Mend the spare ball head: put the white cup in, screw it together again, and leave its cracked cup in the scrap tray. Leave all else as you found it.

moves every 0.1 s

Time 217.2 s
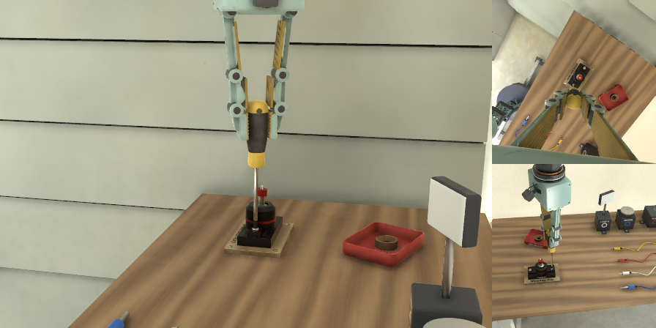C514 R505544484500600501598500520030e440385419

R500501500500540500500
R500501500500540500500
R500499500500530500500
R500496500500513500500
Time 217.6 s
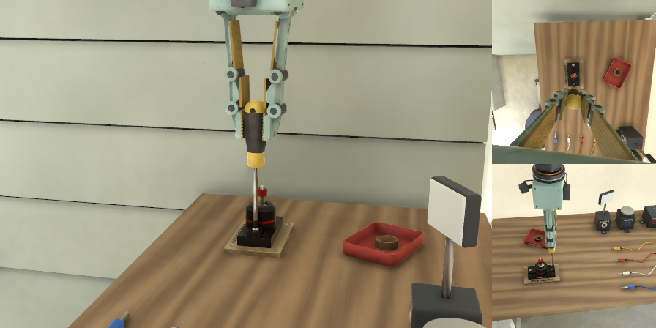C514 R505544484500600500591500459030e440385419

R500494500500492500500
R500496500500473500500
R500499500500462500500
R500501500500460500500
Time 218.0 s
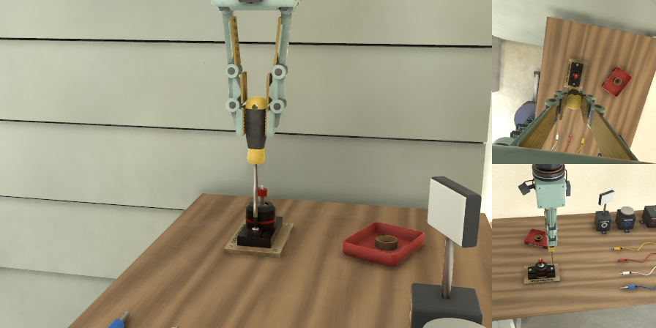C514 R505542484500600500600500490030e439385419

R500500500500460500500
R501500500500460500500
R500499500500460500500
R500499501500460500500
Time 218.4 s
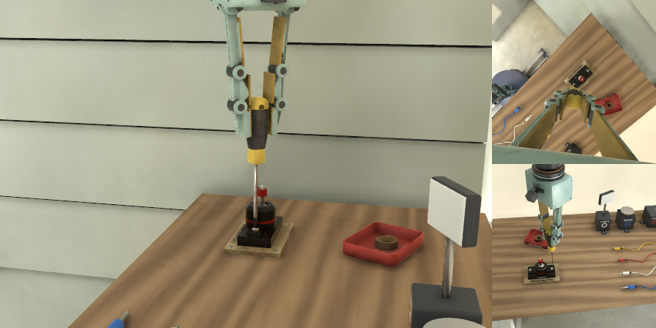C514 R505542484500600500587500549030e439385419

R500500501500460500500
R500500500500460500500
R500500500500460500500
R500499500500460500500
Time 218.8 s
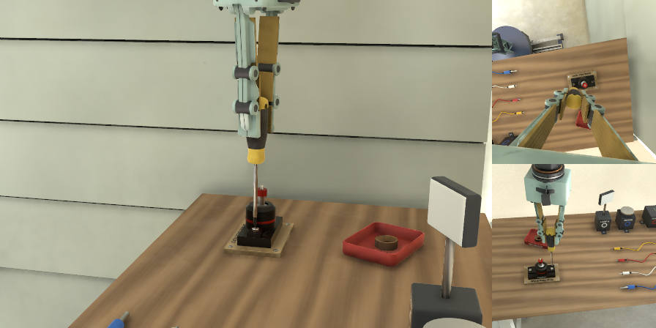C514 R505542484500600500550500587030e439385419

R500500500500460500500
R499500500500460500500
R500500500500460499500
R500500500500460499500
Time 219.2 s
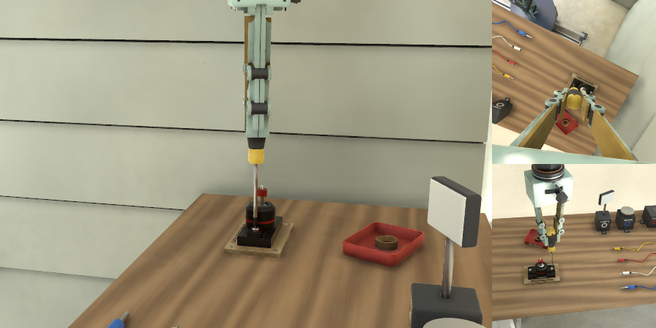C514 R505543484500600500484500599030e439385419

R500499501500460500500
R500499501500460500500
R499500500500460500500
R499500500500460500500
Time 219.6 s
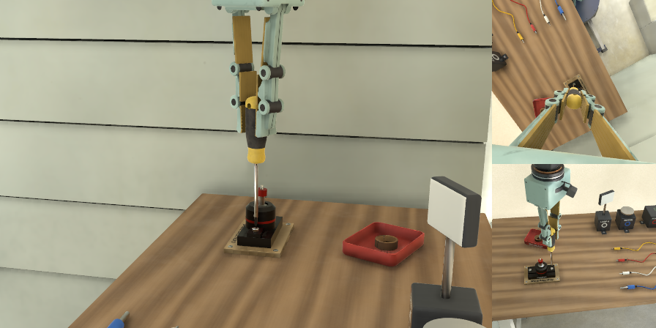C514 R505542485500600500430500572030e439385419

R500500500500460500500
R500500500500460500500
R500500500500460500500
R500499500500460500500
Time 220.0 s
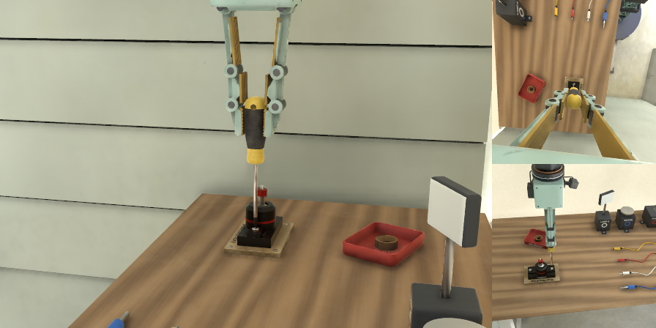C514 R505542485500600500402500519030e439385419

R500500499500460500500
R499500499500460500500
R499500500500459500500
R500499500500460500500
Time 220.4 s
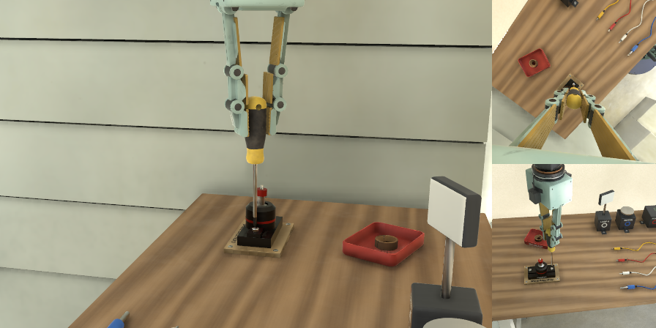C514 R505542484500600500409500459030e439385419

R500500500500460500500
R500500499500460500500
R500500500500461499500
R500502500500473500500
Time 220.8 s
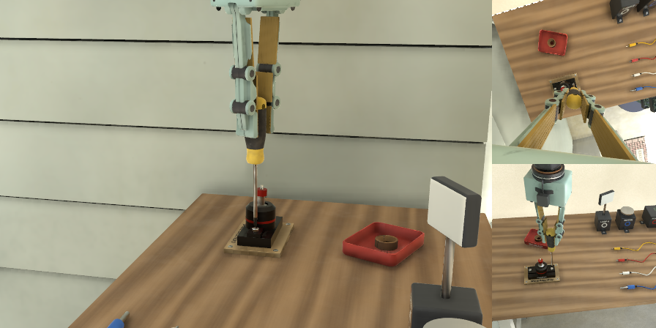C514 R505543484500600500443500418030e439385419

R500506500500490500500
R501506500
hold
R500501500500500500500
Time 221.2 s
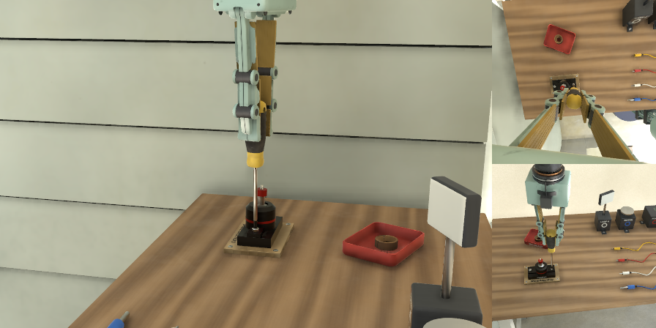C514 R505544484500600500457500410030e440385420

hold
R500501500500501500500
R500502500500514500500
R500502500500530500500
R500502500500539500500
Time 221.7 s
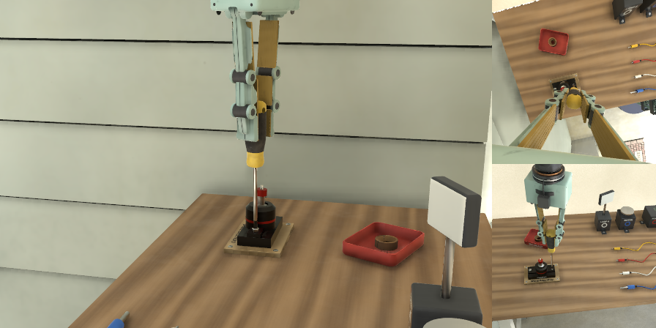C514 R505544484500600500439500421030e440385420

R500502500500541500500
R500502500500541500500
R500502500500541500500
R500502500500541500500
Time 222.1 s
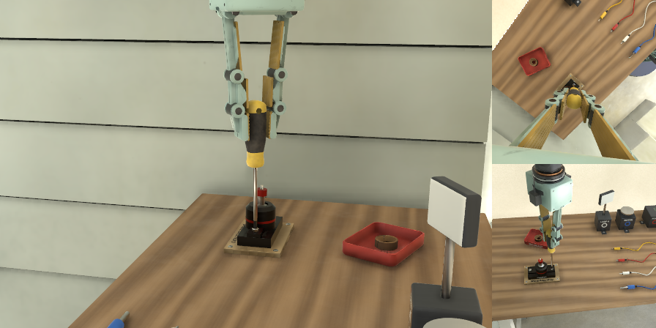C514 R505544484500600500407500463030e440385419

R500502501500541500500
R501502501500541500500
R501501500500542500500
R501501500500541500500
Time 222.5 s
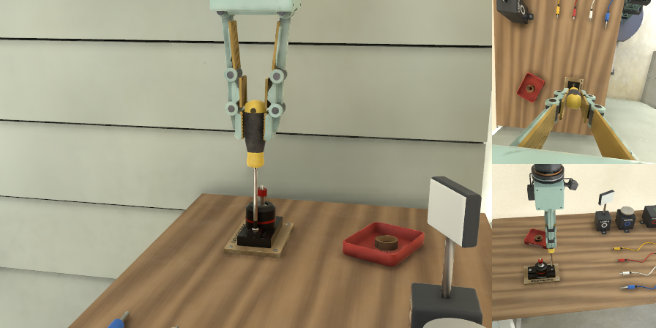C514 R505544485500600500405500531030e440385420

R500501500500541500500
R500501500500541500500
R500501500500541500500
R501501500500541500500
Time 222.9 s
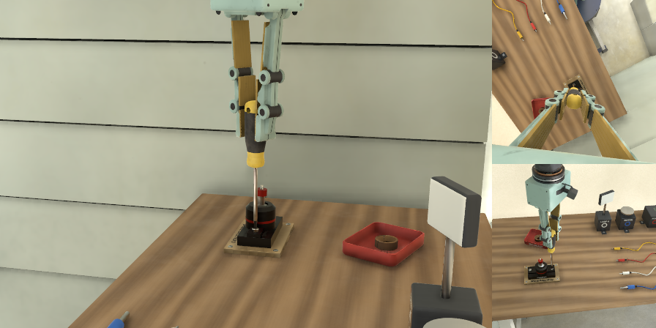C514 R505544485500600501434500575030e440385419

R501501500500540500500
R501501500500540500500
R500501499500541500500
R500501500499541500500
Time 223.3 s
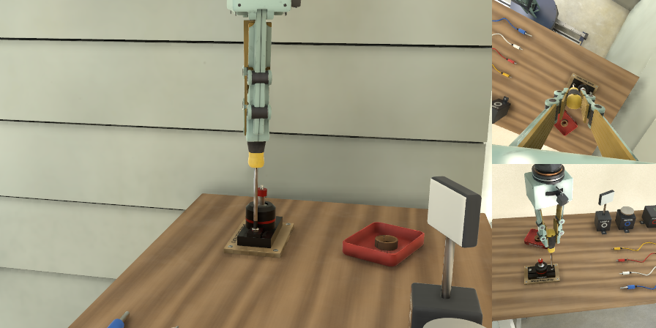C514 R505544485500600501497499600030e440385419

R500501499499540500500
R501501500500540500500
R501501499500540500500
R500501500499540500500
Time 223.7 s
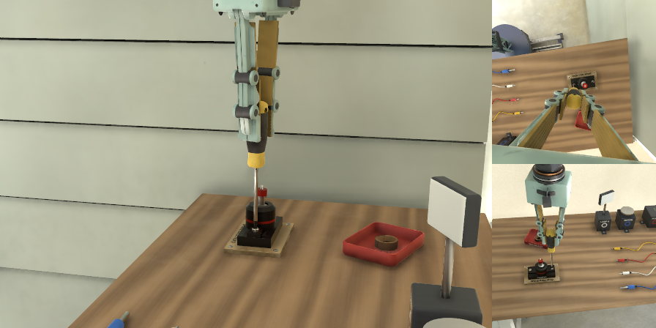C514 R505544484500600501555499583030e440385419

R500501500499540500500
R500501499500540500500
R500501499500540500500
R500501499500541500500
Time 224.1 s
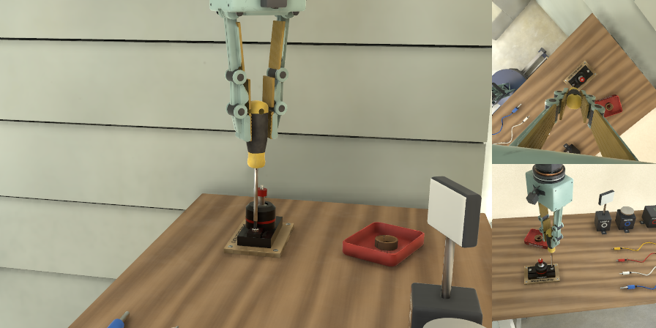C514 R505544484500600501593500537030e440385419

R500501500499540500500
R500501500500540500500
R500501500500540500500
R500501499500538500500
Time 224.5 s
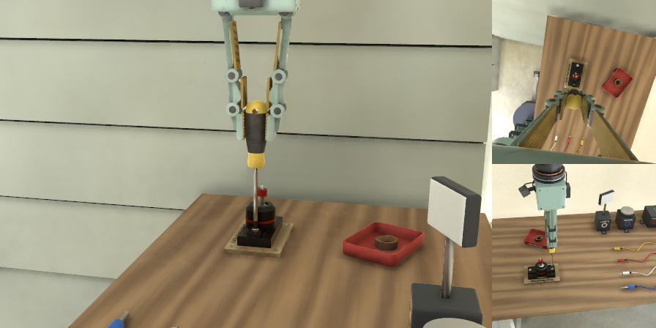C514 R505544484500600500599500484030e440385419

R500498500500523500500
R500495500500505500500
R500495500499484500500
R500497500500467500500
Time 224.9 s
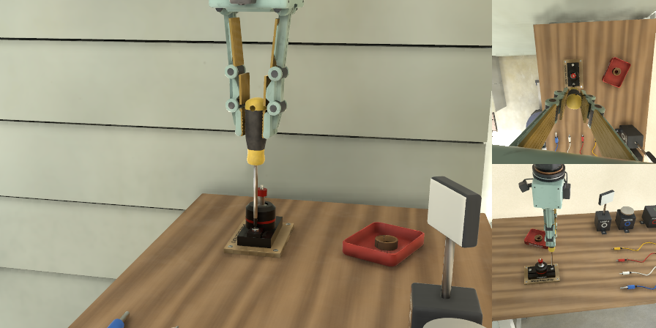C514 R505543484500600500594500466030e439385419

R500500501500460500500
R500500500500460500500
R500500500500460500500
R500500500500460500500
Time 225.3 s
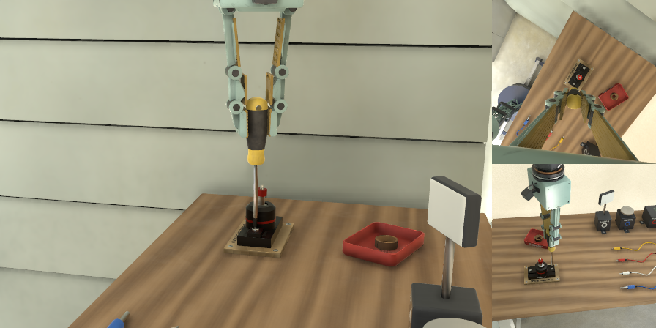C514 R505543484500600500596500526030e439385419

R500499500500460500500
R500500500500460500500
R500500501500460500500
R500500501500460500500
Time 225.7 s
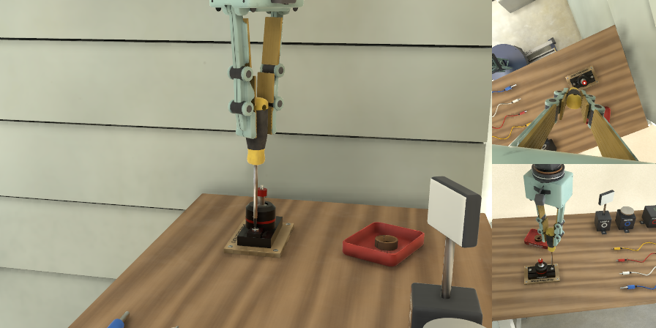C514 R505543484500600500564500577030e439385419

R500499500500460500500
R500499500500460500500
R500500500500460500500
R500500500500460500500
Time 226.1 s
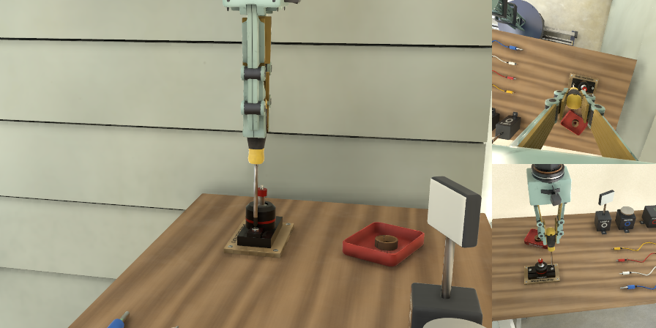C514 R505543484500600500516500599030e439385419

R500500500500460500500
R500499500500460500500
R500500500500460500500
R499500500500460500500
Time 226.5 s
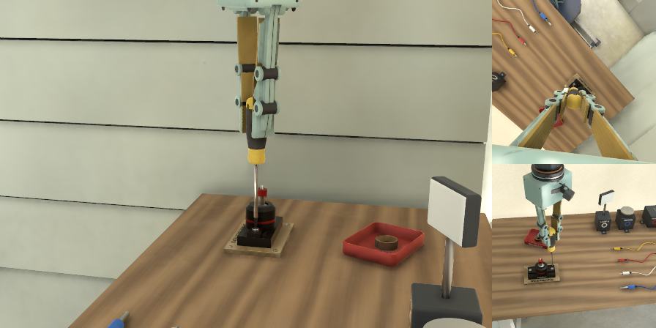C514 R505543484500600500450500586030e440385419

R499500500500460500500
R500500500500460499500
R500500500500460500500
R499499500500460500500
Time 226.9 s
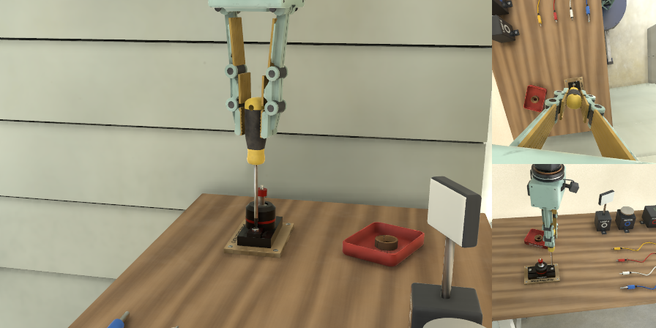C514 R505543484500600500409500542030e439385419

R500499500500460500500
R500499500500460500500
R500500500500460500500
R500500500500460500500
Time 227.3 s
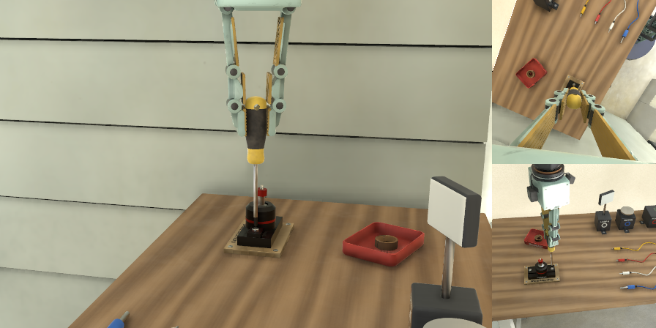C514 R505543484500600500402500483030e439385419

R500500499500459500500
R500500499500459500500
R500500500500460500500
R500500500500460500500
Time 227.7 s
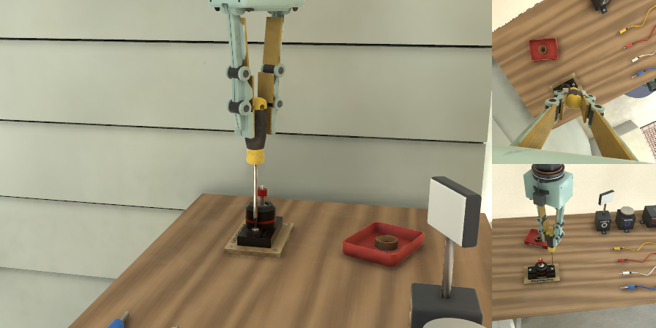C514 R505543484500600500430500429030e439385419

R500501500500465500500
R500504500500480500500
R500506500
hold
